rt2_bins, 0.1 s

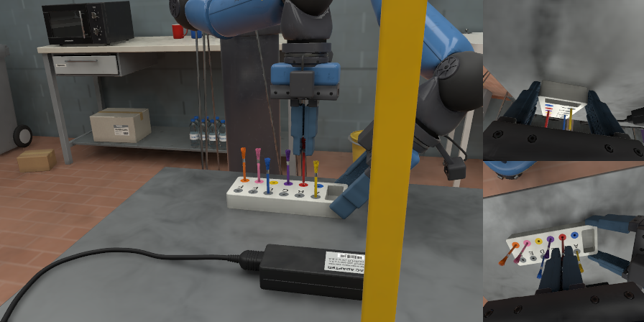R 516 34 91, 10 -4 -99, 32 95 -1, 7. L 553 89 22, -21 -60 -77, 94 -33 0, 70. Camera 1131 -83 312, -93 3 -36, 5 100 -5

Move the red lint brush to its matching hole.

0 128 128 128 128 128 128 254 128 128 128 128 128 128 103
